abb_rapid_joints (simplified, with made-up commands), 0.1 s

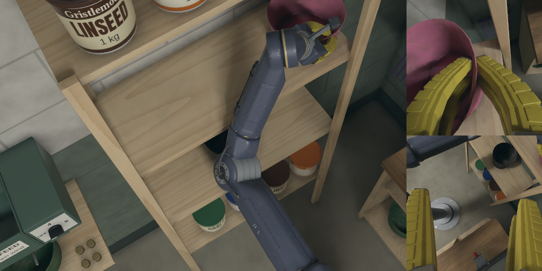R joints 165 6 -138 82 -5 82 98, 432 98 1541, -5 61 -79, 100 5 -3, 110. L joints 75 41 -25 89 -145 112 -59, 734 334 1331, 66 -43 -62, -70 -66 -28, 1. Camera -75 380 2356, 42 19 -89, 20 -97 -12
T_ROB_R: MoveAbsJ [165.2,5.9,-138.1,82.4,-5.4,82.5,97.9], v10, fine, tool0;
T_ROB_R: g_MoveTo 110.1;
T_ROB_L: MoveAbsJ [74.5,41.2,-24.7,89.4,-144.8,111.6,-58.9], v10, fine, tool0;
T_ROB_L: g_MoveTo 1.4;

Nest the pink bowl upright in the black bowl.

T_ROB_R: MoveAbsJ [165.3,5.9,-138.1,82.4,-5.4,82.5,97.9], v10, fine, tool0;
T_ROB_L: MoveAbsJ [76.1,41.7,-25.2,89.0,-144.4,112.4,-59.1], v80, fine, tool0;
T_ROB_L: g_MoveTo 0.0;
